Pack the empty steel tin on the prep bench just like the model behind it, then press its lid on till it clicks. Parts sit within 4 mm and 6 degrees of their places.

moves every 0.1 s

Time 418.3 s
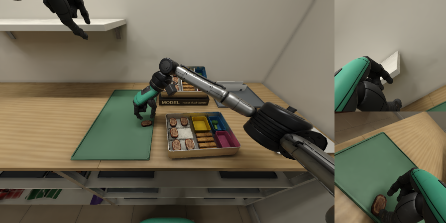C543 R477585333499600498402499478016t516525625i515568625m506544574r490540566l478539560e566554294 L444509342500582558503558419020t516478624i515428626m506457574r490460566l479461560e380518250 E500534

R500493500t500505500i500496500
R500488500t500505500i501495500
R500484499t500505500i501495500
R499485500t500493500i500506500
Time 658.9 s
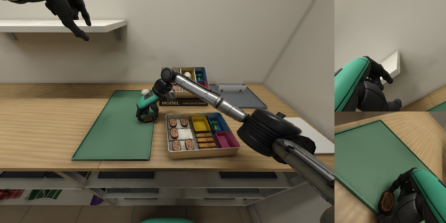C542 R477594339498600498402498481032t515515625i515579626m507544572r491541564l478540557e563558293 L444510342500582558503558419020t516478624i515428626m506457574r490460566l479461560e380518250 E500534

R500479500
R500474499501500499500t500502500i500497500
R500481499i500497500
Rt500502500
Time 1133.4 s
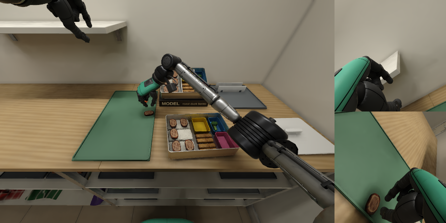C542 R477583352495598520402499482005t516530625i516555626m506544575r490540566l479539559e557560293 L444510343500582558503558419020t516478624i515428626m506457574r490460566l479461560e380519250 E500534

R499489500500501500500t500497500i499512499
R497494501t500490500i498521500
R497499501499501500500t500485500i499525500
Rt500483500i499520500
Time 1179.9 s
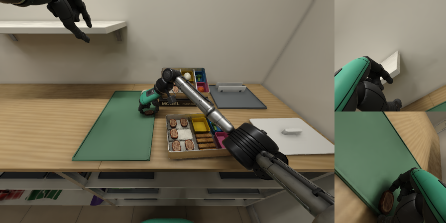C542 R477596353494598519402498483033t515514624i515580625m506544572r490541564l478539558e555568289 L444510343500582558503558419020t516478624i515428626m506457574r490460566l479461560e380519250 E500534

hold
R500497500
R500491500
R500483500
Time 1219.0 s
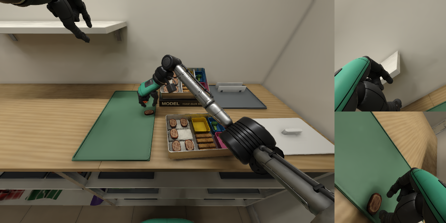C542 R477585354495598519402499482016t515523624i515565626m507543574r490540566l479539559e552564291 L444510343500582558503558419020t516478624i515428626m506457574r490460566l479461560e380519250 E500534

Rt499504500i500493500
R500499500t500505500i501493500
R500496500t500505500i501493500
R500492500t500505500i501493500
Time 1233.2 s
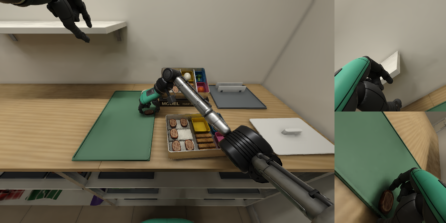C542 R477596354494598520401497484041t515508625i515585626m507543574r490540566l479539559e552570288 L444510343500582558503558419020t516478624i515428626m506457574r490460566l479461560e380519250 E500534

Rt500505500i500497500
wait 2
Rt500504500
Ri500497500
hold
Rt500498500
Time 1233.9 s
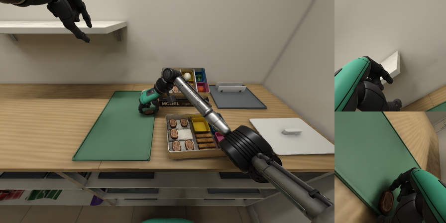C542 R477596354494598519401497484036t515513625i515583626m507543574r490540566l479539559e552570288 L444510343500582558503558419020t516478624i515428626m506457574r490460566l479461560e380519250 E500534

Ri500497500
hold
hold
Rt501502500i501499500
Rm500500498r500500499l500500499
Rt500502500r500501498
Rm500500498l500500498
hold
Rm500500499r500500499
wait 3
Rt500498500i500500499m500500501r499500501l501500501
Rt500496500i500502500m500500502r499500502l500500502
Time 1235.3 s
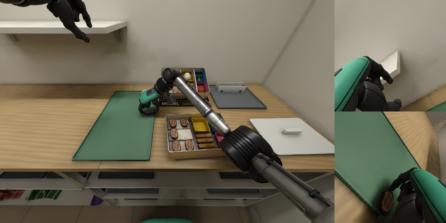C542 R477596354494598519401497484036t515513625i515583625m507543572r490541564l479539558e552570288 L444510343500582558503558419020t516478624i515428626m506457574r490460566l479461560e380519250 E500534

Rt500495500i500502500m500500503
Ri500502500
Ri500502500
Ri500502500
hold
Ri501502500
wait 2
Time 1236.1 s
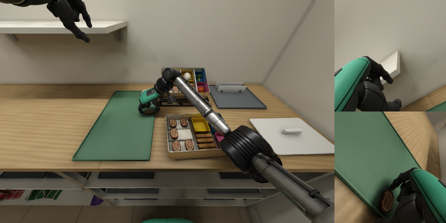C542 R477596354494598519401497484042t515508625i515585625m507544575r490541565l478539559e552570288 L444510343500582558503558419020t516478624i515428626m506457574r490460566l479461560e380519250 E500534

R500493500i500502500
R500486500
R500476500500500499500i499500500
R500471499i500499500
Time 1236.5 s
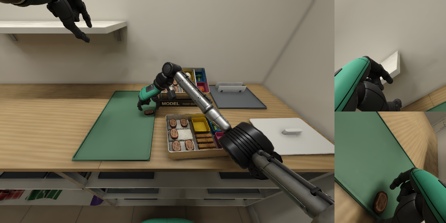C542 R477589354495598519401498484042t515508625i515587625m507544575r490541566l478539559e552567289 L444510343500582558503558419020t516478624i515428626m506457574r490460566l479461560e380519250 E500534

R500468499500500499500
R499473500i500499500
R499483500
hold
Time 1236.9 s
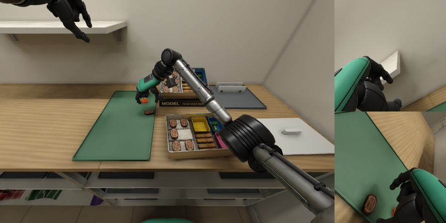C542 R477580354496598519401499484042t515508625i515586625m507544575r490541566l478539559e551562292 L444510343500582558503558419020t516478624i515428626m506457574r490460566l479461560e380519250 E500534

hold
hold
R501506500500499500500
R501512500500498501500
R501519500
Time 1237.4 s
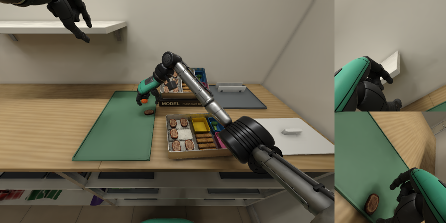C542 R477583354495598519402498482042t515508625i515586625m507544575r490541566l478539559e551563291 L444510343500582558503558419020t516478624i515428626m506457574r490460566l479461560e380519250 E500534

R500523500
R500525500
R500524500
R500519500
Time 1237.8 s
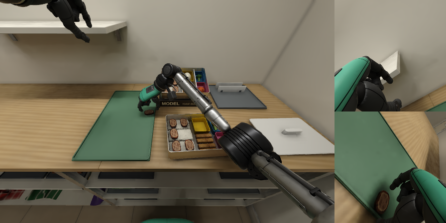C542 R477593354494598519402498482042t515508625i515586625m507544575r490541566l478539559e551568289 L444510343500582558503558419020t516478624i515428626m506457574r490460566l479461560e380519250 E500534

R500513500
R501506499
hold
R500500500
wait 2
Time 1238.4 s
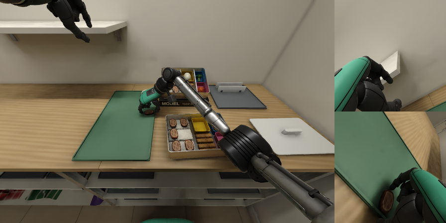C542 R477596354494598519402498482042t515508625i515585625m507544575r490541566l478539559e551569289 L444510343500582558503558419020t516478624i515428626m506457574r490460566l479461560e380519250 E500534

Rt500501500i500497500
Rt500503500i500495500
hold
Rt500503500i500495500
Rt500503500i501495500
Rt500503500
Rt500503500i500495500
Rt500503500i500495500
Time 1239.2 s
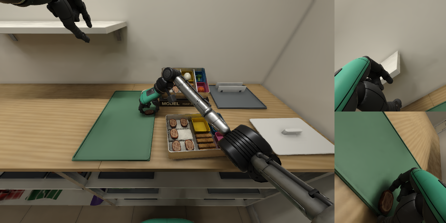C542 R477596354494598519402498482033t515513625i515580625m507544575r490541566l478539559e551569289 L444510343500582558503558419020t516478624i515428626m506457574r490460566l479461560e380519250 E500534

Rt500504500i500495500
Ri501500500
Rt500501500i500498500m500500499l501500500
Rm500500498r500500499l501500499
Ri500496500
Rm500500498r500500498l500500498
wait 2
R501494500
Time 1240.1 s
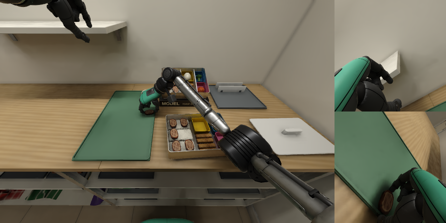C542 R477596354494598519402498482032t515514625i514579626m507544572r490541564l478539557e551569289 L444510343500582558503558419020t516478624i515428626m506457574r490460566l479461560e380519250 E500534

R501487500
R500478500t500502500
R500473500500500499500i500497500
R499475500t500503500i500497500m500500499
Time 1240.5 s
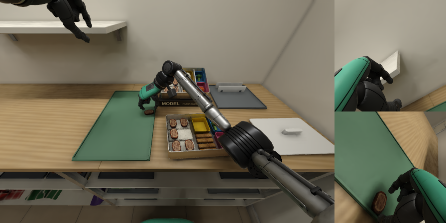C542 R477588354495598519402498482029t515516625i515576626m507544572r490541564l478539557e551566290 L444510343500582558503558419020t516478624i515428626m506457574r490460566l479461560e380519250 E500534

Ri500497500
R500497499t500503500i500496500m500500503r500500503l501500502
Rt500505500i500494500
Rt500505500i500494500
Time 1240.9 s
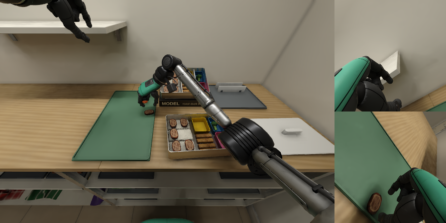C542 R477585354495598519402499482024t515519625i515572626m507543574r490540566l479539559e551565291 L444510343500582558503558419020t516478624i515428626m506457574r490460566l479461560e380519250 E500534

Rt500506500i500494500l500500501
Rt500506500i500494500
Rt500506500i501494500
Rt500506500i501494500
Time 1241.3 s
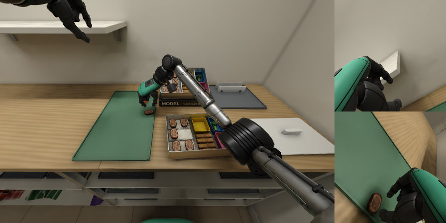C542 R478585354495598519402499482013t515526625i515564626m507543574r490541566l479539560e551565291 L444510343500582558503558419020t516478624i515428626m506457574r490460566l479461560e380519250 E500534

Rt500506500i501494500
R500497500t499506500i500494500
R500493500t499506500i500494500
R500489500t500506500i501494500
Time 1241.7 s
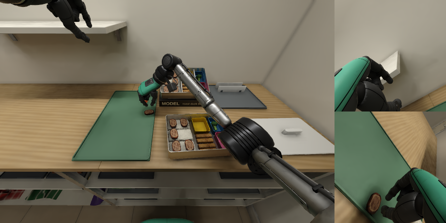C542 R477584354495598519402499482002t515533625i516557626m507544574r490541566l479539560e551564291 L444510343500582558503558419020t516478624i515428626m506457574r490460566l479461560e380519250 E500534

R500487499i501495500
R498489500t500495499i499508499
R496494500500501500500t500488499i498515499
R496498501t500483499i499520499
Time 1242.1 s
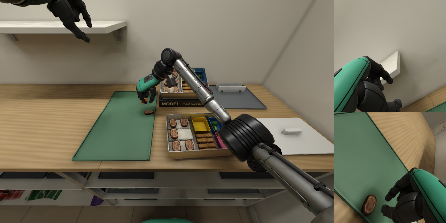C542 R477580354495598519402499483005t515532624i516560625m507544574r490541566l479539560e550562292 L444510343500582558503558419020t516478624i515428626m506457574r490460566l479461560e380519250 E500534

Rt500482500i499520500
R500500500t500482500i500518500
hold
hold
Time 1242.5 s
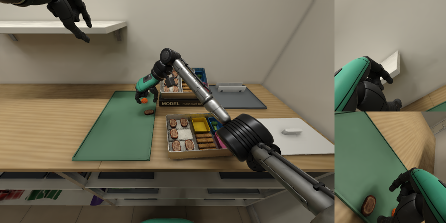C542 R476580354495598519401499483038t515511624i515583625m507544575r490541566l479539560e549562292 L444510343500582558503558419020t516478624i515428626m506457574r490460566l479461560e380519250 E500534

hold
hold
hold
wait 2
R502505500
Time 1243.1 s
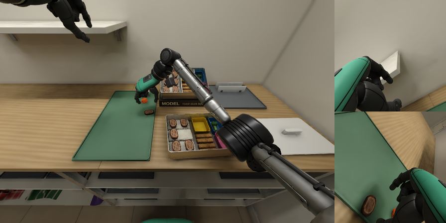C542 R476580354495598519401499483041t515508624i515585625m507544575r490541566l479539560e549562292 L444510343500582558503558419020t516478624i515428626m506457574r490460566l479461560e380519250 E500534

R504512499500499501500
R504520499
R502523500
R500525500
